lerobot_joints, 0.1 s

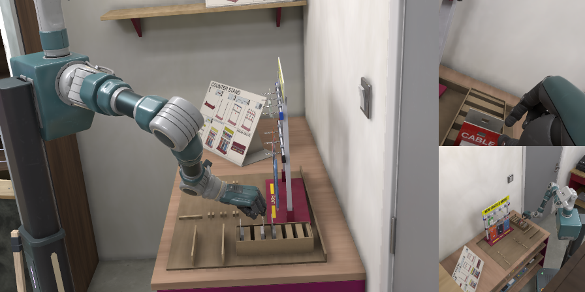R joints 61 84 -119 118 -19 -68 146, 395 -427 134, 41 -11 -91, 62 -69 36, 4, tips 15 33 124, 16 60 126, 7 44 74, -10 40 66, -21 39 59. Torso joints 847. Base. Camera -526 -1498 903, 56 75 -36, 78 -62 -8
{"j1.pos": 60.9, "j2.pos": 83.9, "j3.pos": -119.4, "j4.pos": 118.4, "j5.pos": -19.1, "j6.pos": -67.9, "j7.pos": 146.2, "grip.pos": 4, "thumb_x.pos": 15.4, "thumb_y.pos": 33.3, "thumb_z.pos": 124.1, "index_x.pos": 15.9, "index_y.pos": 60.3, "index_z.pos": 125.6, "middle_x.pos": 6.5, "middle_y.pos": 43.6, "middle_z.pos": 74.1, "ring_x.pos": -9.6, "ring_y.pos": 39.7, "ring_z.pos": 65.8, "little_x.pos": -21.5, "little_y.pos": 38.7, "little_z.pos": 59.5, "t1.pos": 846.6, "forward.pos": 0.0, "left.pos": 0.0, "turn_left.pos": 0.0}

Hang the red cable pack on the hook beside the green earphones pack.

{"j1.pos": 60.2, "j2.pos": 81.4, "j3.pos": -119.2, "j4.pos": 115.2, "j5.pos": -18.6, "j6.pos": -67.4, "j7.pos": 147.3, "grip.pos": 4, "thumb_x.pos": 15.4, "thumb_y.pos": 33.1, "thumb_z.pos": 124.1, "index_x.pos": 15.9, "index_y.pos": 60.3, "index_z.pos": 125.6, "middle_x.pos": 6.5, "middle_y.pos": 43.6, "middle_z.pos": 74.2, "ring_x.pos": -9.7, "ring_y.pos": 39.7, "ring_z.pos": 65.8, "little_x.pos": -21.3, "little_y.pos": 38.6, "little_z.pos": 59.4, "t1.pos": 846.5, "forward.pos": 0.0, "left.pos": -0.1, "turn_left.pos": 0.0}
